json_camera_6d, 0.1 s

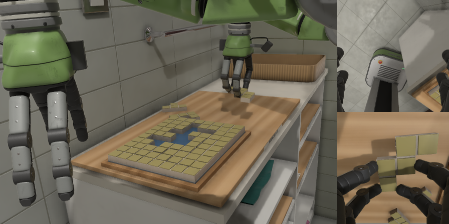R 193 -69 902, 3 93 35, -52 31 -79, 45, tips 18 -26 146, 18 36 147, -18 12 143, -18 -24 146. L -131 54 384, 8 95 31, -14 -30 94, 126, tips 18 74 147, 18 -74 147, -18 -74 147, -18 74 147. Base. Camera 330, -8 -95 -31
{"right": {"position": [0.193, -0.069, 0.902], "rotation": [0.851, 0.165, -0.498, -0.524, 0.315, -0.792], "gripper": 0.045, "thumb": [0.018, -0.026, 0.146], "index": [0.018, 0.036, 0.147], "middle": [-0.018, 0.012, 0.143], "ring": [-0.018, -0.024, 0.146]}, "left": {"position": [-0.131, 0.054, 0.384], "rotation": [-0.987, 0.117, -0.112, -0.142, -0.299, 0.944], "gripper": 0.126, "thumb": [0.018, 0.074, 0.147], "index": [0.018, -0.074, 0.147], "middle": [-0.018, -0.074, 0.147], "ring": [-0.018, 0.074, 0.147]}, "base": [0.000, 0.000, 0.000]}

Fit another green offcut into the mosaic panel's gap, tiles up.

{"right": {"position": [0.150, -0.053, 0.864], "rotation": [0.851, 0.187, -0.490, -0.525, 0.307, -0.794], "gripper": 0.031, "thumb": [0.018, -0.011, 0.142], "index": [0.018, 0.008, 0.140], "middle": [-0.018, 0.004, 0.140], "ring": [-0.018, -0.006, 0.140]}, "left": {"position": [-0.131, 0.054, 0.384], "rotation": [-0.987, 0.117, -0.112, -0.142, -0.299, 0.943], "gripper": 0.126, "thumb": [0.018, 0.074, 0.147], "index": [0.018, -0.074, 0.147], "middle": [-0.018, -0.074, 0.147], "ring": [-0.018, 0.074, 0.147]}, "base": [0.000, 0.000, 0.000]}
